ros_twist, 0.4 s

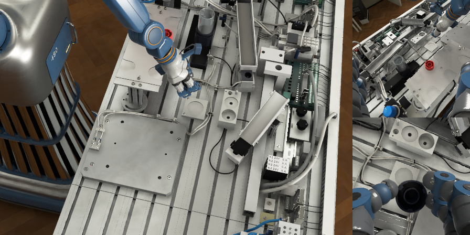R 596 -71 156, 53 8 -85, 31 -95 10, 30, tips 0 -27 115, 15 22 116, -16 28 117. L 396 231 395, 71 -51 -48, -64 -76 -13, 115, tips 0 72 116, 15 -71 117, -15 -71 117. Camera 699 -863 1227, -9 52 -85, 98 22 3

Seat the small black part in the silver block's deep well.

right_twist: {linear: {x: 0.148, y: -0.019, z: -0.093}, angular: {x: 0.01, y: -0.01, z: -0.09}}
right_gripper: {position: 0.015}
right_thumb: {thumb_x: 0.000, thumb_y: 0.000, thumb_z: 0.000}
right_index: {index_x: 0.000, index_y: 0.000, index_z: 0.000}
right_middle: {middle_x: 0.000, middle_y: 0.000, middle_z: 0.000}
left_twist: {linear: {x: 0.000, y: 0.000, z: 0.000}, angular: {x: 0.00, y: 0.00, z: 0.00}}
left_gripper: {position: 0.115}
left_thumb: {thumb_x: 0.000, thumb_y: 0.000, thumb_z: 0.000}
left_index: {index_x: 0.000, index_y: 0.000, index_z: 0.000}
left_middle: {middle_x: 0.000, middle_y: 0.000, middle_z: 0.000}
